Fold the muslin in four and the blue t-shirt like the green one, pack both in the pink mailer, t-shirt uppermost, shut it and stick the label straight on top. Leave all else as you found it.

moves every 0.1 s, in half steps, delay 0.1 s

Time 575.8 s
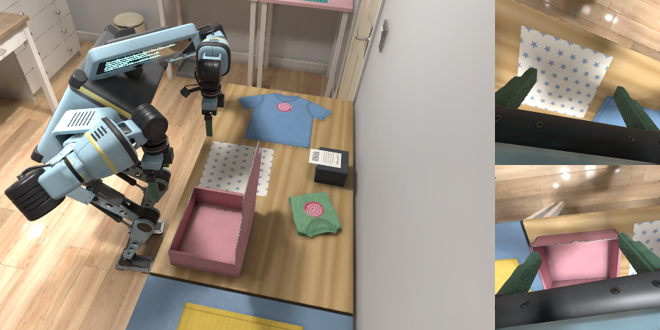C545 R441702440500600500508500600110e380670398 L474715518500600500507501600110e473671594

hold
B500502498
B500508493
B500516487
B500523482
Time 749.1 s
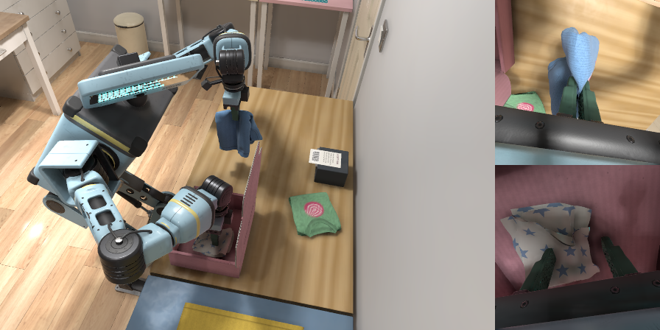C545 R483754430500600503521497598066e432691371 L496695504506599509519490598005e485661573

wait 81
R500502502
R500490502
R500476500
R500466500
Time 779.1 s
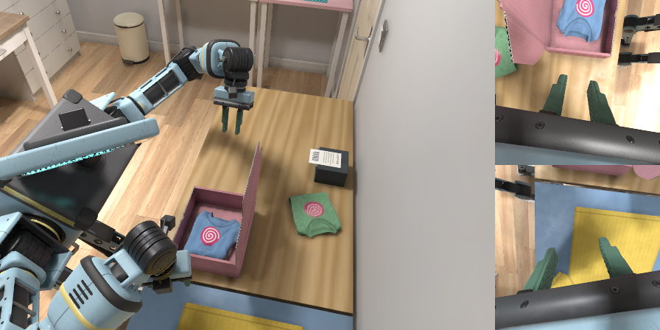C545 R462694357504598522599493511060e403673305 L493689478492593463405504530030e455673551

R585486548527522502500e550494532 L555500478485494507500e520500474
R590486552529522503497e553494538 L559500478485494507500
R588486552529522503500 L557498478487494504500
R579486545525520502497 L551500479489494504500
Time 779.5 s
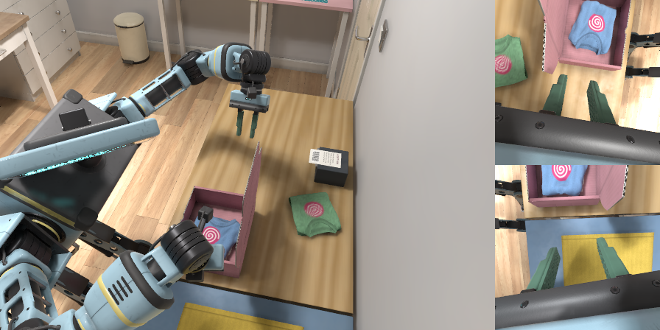C545 R480691368506592539600496495054e414671313 L504689474489588453403502525030e459674546

R567488537522516500500 L544502482489494504500
R554490529518514499497 L534500486490496504500
R538494522512510500500 L525500492494496503500
R520494513506506499497 L513498494496498501500
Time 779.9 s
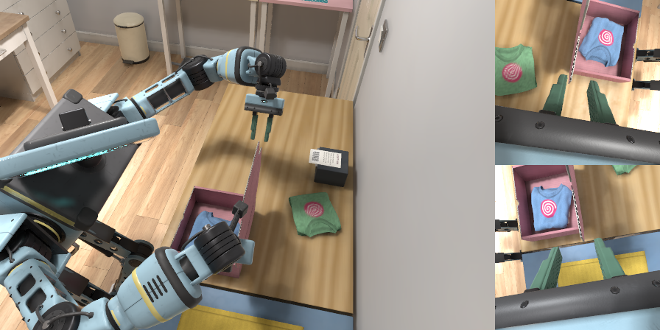C545 R495689376510584553598500482048e424673320 L514690470488583446402500521030e464675540

hold
R500500500502500500497
hold
R500500500500500500497
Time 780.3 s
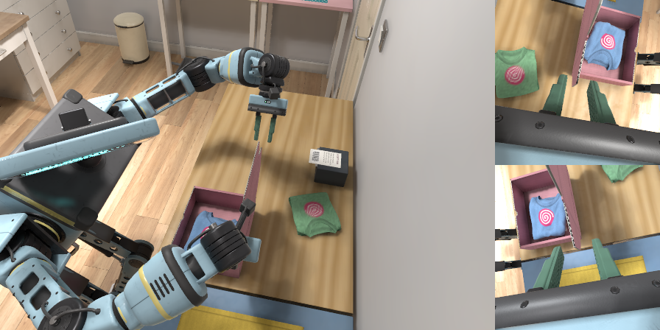C545 R497688378511582555598500480042e425673321 L516689469488582445402500521030e464675538

hold
R500500500500500500497
hold
R498502502500500500497 L500502500500500500494
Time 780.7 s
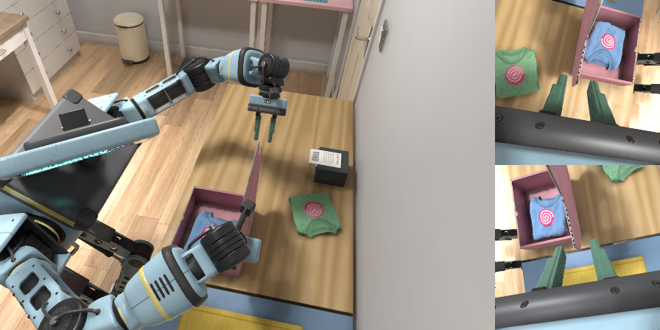C545 R497688378511582556598500480036e425673321 L516689469489582445402500520030e464675538

R495508507 L500508498
R492516512500500500497 L501516492
R497526517 L499526484
R502532522500500500497 L496532478
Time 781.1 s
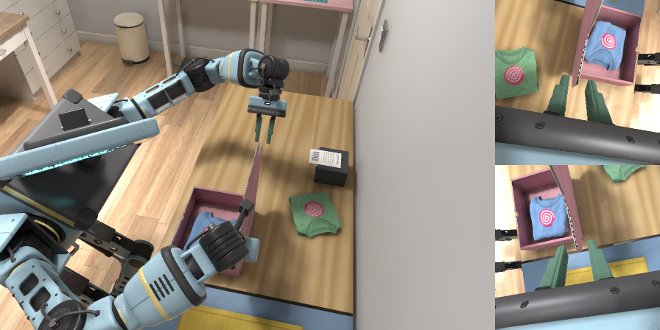C545 R496690379511582556598500480030e425674320 L516691468488582445402500520024e465676539

R504536524 L496536478
R506534523500500500497e504508501 L496534478
R505530519e505502503 L495528481
R503522516e505502503 L495522485
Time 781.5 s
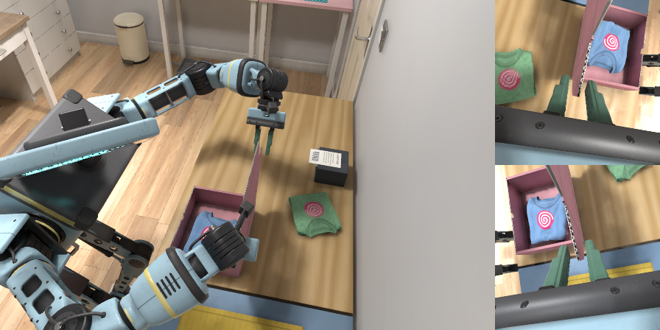C545 R497697384511582555598500479024e426676320 L515698464488582445402500521024e465679539

R502514510e502508500 L498516490
R501508506 L499508494
R500504502
L500502500
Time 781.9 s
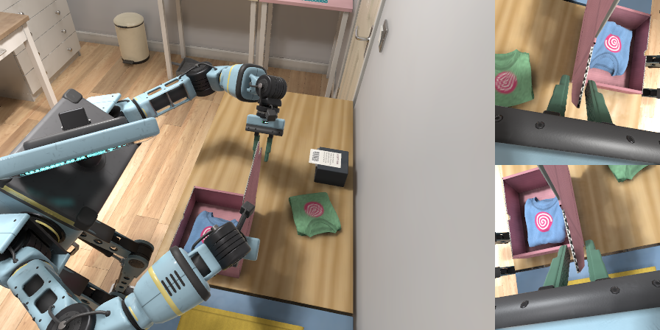C545 R498700387511582555598500479024e427677321 L514702461488582445402500521024e466680539

hold
hold
R500500500500500500497 L500500500500500500497
hold
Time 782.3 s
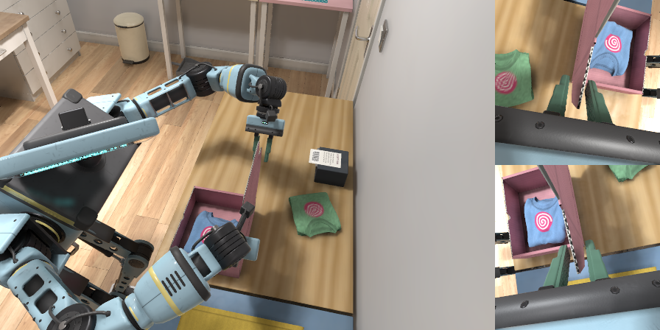C545 R498701387511582555598500480022e427677321 L514702461489582445402500521023e466681539

R500500500500500500497 L500500500500500500497
hold
R500500500500500500497 L500500500500500500497
hold
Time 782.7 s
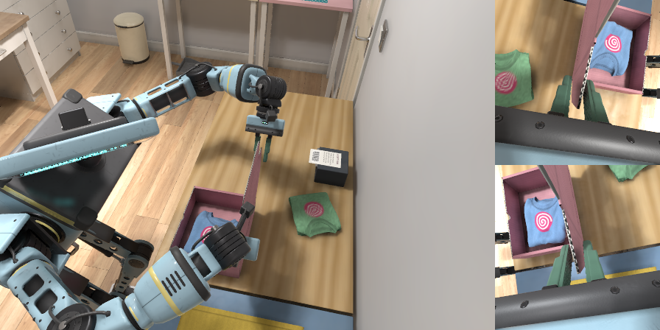C545 R498701387511582555598500479015e427677321 L514702461489582445402500521015e466681539

R500500500500500500497 L500500500500500500497
hold
R500500500500500500497 L500500500500500500497
hold
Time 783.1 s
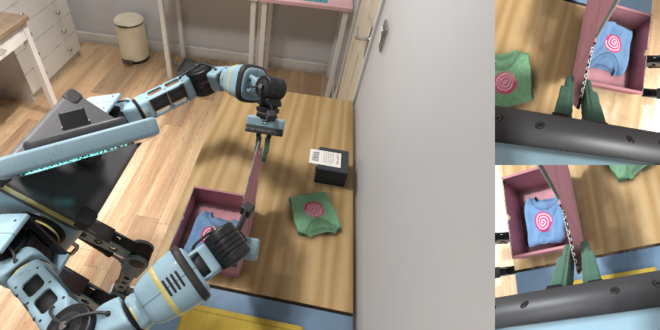C545 R498701387511582555598500479007e427677321 L514702461489582445402500521008e466681539

hold
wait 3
R498500500500506500503 L498500500500494500503
R496500501500512500503 L496500501500488500503
R494498501500520498497 L494498501500480500503
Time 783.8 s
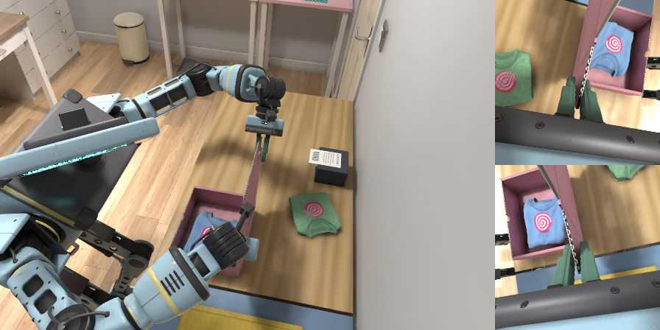C545 R498701387513582555597500476011e426677320 L514702461490582444402500517008e465681540

R492500501500526498500 L492498499500474500503
R490500504500530500500 L490500502500470500503e478488528
R490498504500534500503 L490500500500466500497
R491498506500536500500 L490500500500464500500
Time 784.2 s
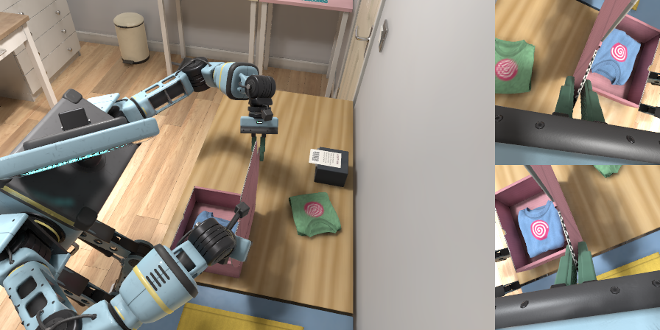C545 R496701387524582551591500457005e422676317 L512702461502583444400500497011e462679545

R491498506500538500500 L488500500500462500500
R491500506500538498500 L489500498500462500500
R491500508500536498500 L489500496500464500500
R493498507500534500500e494488501 L491502495500466500500
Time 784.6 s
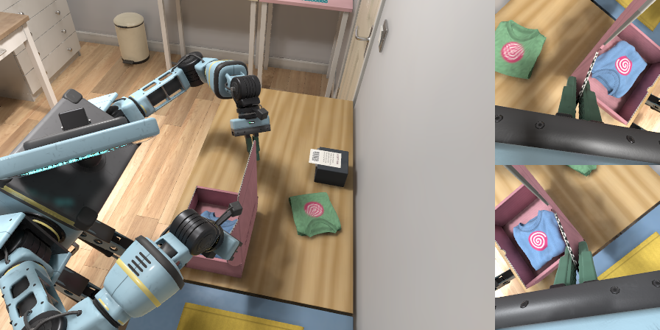C545 R494701388537582543575500434006e418672315 L510702461517582446405500470006e458678550

R493498509500532500500e503498504 L491502495500466500500
R495500509500530500500e507504505 L491500495500470500500e502500500
R497500507500524500500e507500505 L493500493500476500500
R499500504500514500500
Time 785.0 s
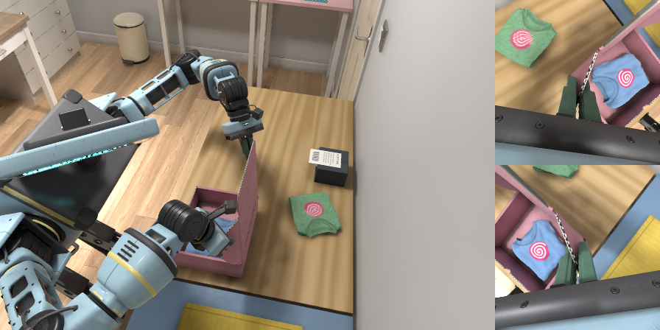C545 R492701390546582533558500419006e417671315 L508702460529582451414500448006e456676551

L499502496500496500500
L500500498
hold
R501498504498502500500 L500500498502500500500
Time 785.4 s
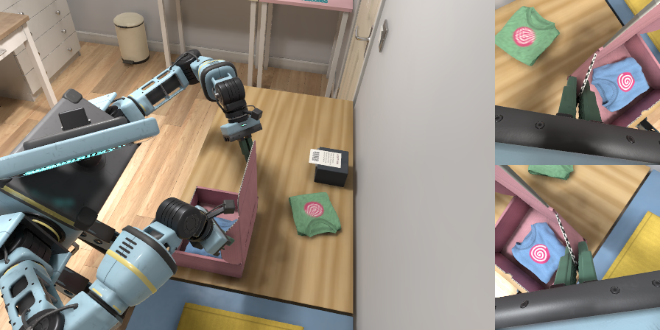C545 R492701390547582531555501416005e417671315 L508702460531582452416500445005e456676551

R499498504498510500500 L497500496502492500500
R497500507500518498500e507496507 L495502495500480500500e503500493
R497500509500528498500e514500512 L493502493500472500500e509504490
R498500511500534500500e517492519 L492500491500466500500
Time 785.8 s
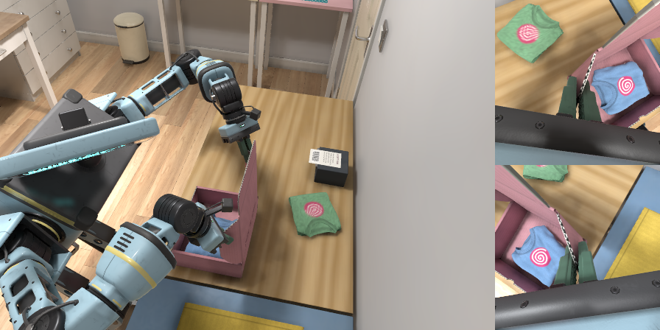C545 R492701391550582526546500411006e418670316 L507702459536582456422500437006e456676551

R498498513500536500500e520490523 L492500491500464500500
R496498513500536500500e525492526 L492500491500464500500e512490478
R496500513500536500500e523488531 L492500489500464500500e520496472
R498500513498538500500e522482535 L494502489502462500500e519490470
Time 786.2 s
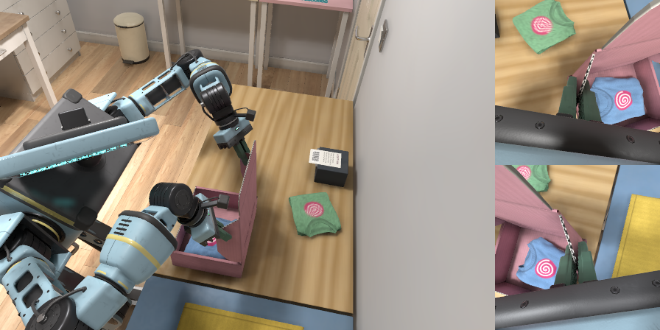C545 R491701393555582512521501402005e422669320 L506702458546582467442499419005e458674548

R500500512498538500500e529488540 L494502489502462500500
R500498514500536500500e531496539 L494500487500464500500e520488462
R500500514500536500500e529492540 L496500487500464500500e523496458
R502500512498538500500 L496502489500464500500e521492456
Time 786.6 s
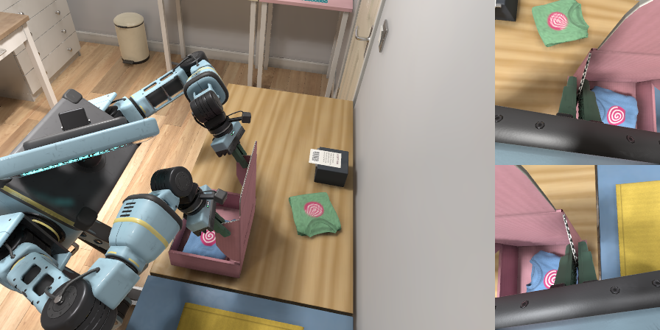C545 R491701396556582497493501400005e427666327 L504702455554582481467499406005e462672541

R502498512498536500500 L496502489500464502500
R502498512500532500500 L498502490502466502500
R504500510500530500500 L500500490502470500500
R503500508498528500500 L500500490500472500500
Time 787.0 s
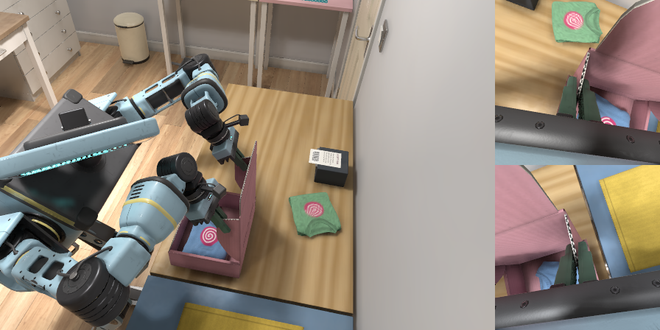C545 R491701398554582482467501405005e432663336 L504702453556582495492500400005e465669532

R503500508498524500500 L498500490500476500500
R501498508500520500500 L499500492502480500500
R501498506500512500500 L499500494502488502500
R501500504500506500500 L499500496500494502500
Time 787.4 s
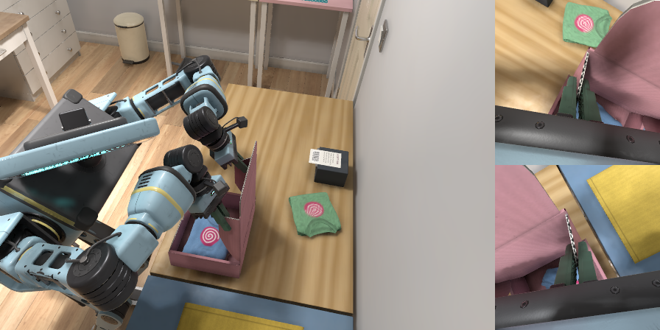C545 R492701399550582473452500412005e435662343 L504702452557582505509500400005e467667525

hold
R500500502
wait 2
R498500500498490502500 L500502500502510500500
R497500496498480502500 L499502504502520500500
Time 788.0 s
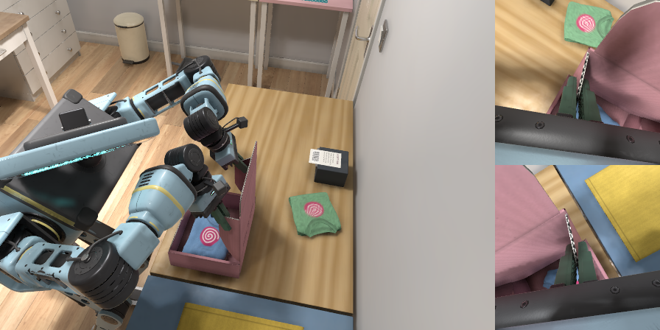C545 R492701399550582472450501413005e435661344 L504702452556583506511499401005e467667524

R497500494500474500500 L499500506500526500500
R497500494500474500500 L499500506500526500500
R497500496500480502500 L501500506500520502500
R498500498500486502500 L501500504500514502500
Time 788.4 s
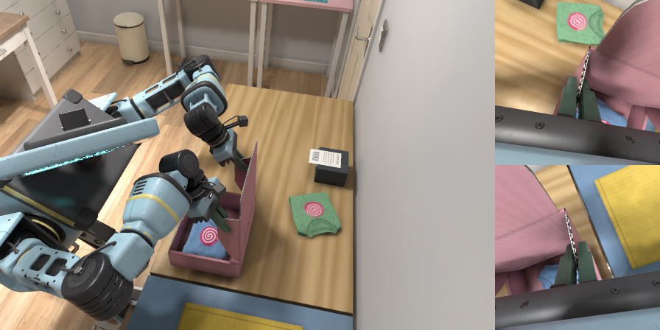C545 R491701398553582480465500406005e433663338 L504702453557582496494500400005e466669530

hold
R500500500
hold
hold
hold
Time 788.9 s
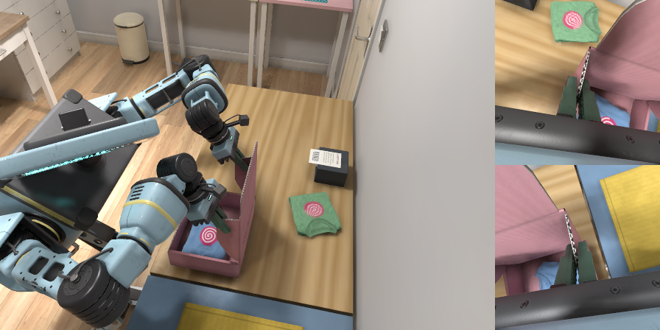C545 R491701398554583484471500404005e432664336 L504702454556583493488500401005e466670532

R502500500 L502500500
R506500499 L504500497 B498500500
R510500498 L510500496 B495500500
R512500498 L511500496 B493500500
R516500497 L515500495 B491500500
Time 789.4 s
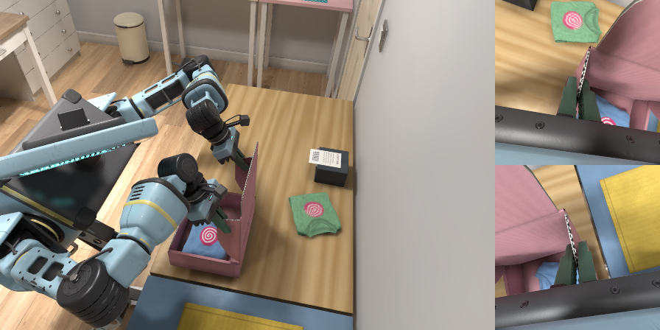C545 R491701397554583484471500404005e431664336 L504702453556583493488500401005e465670532

R522500496 L521500494e501496494 B490500500
R524500496 L523500494 B488500500
R526500496e503498506 L525500494 B486500500
R528500495 L527500493 B485500500
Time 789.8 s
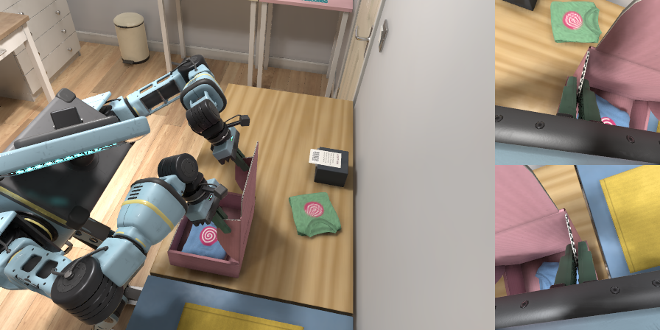C545 R491701398554583484471500404005e428665338 L504702453556583493488500401005e461670531

R530500495 L529500493 B485500500
R531500493 L531500493 B485500500
R531500493 L531500493 B485500500
R530500495 L529500493 B485500500
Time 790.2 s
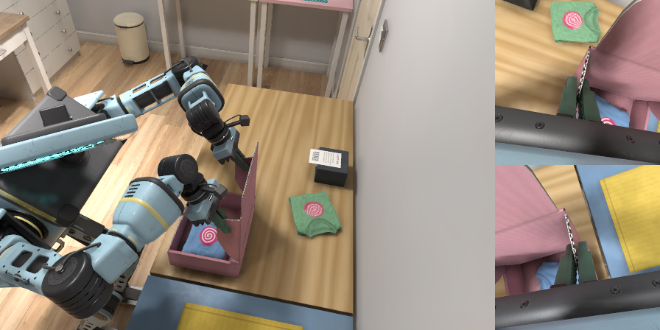C545 R491701397554583484471500404005e423666341 L504702453556583493488500401005e456671530

R528500495 L527500493 B486500500
R526500496 L525498494 B487500499
R524500496 L521498494 B488500499
R520500497 L517500495 B490500500
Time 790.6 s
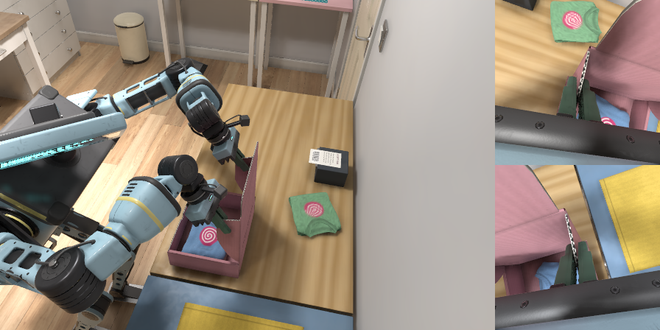C545 R491701397554583484471500404005e418667344 L504702453556583493488500401005e451672529

R514500498 L515500495 B492500501
R512500498 L513500496 B494500500
R508500499 B496500500
L502500498
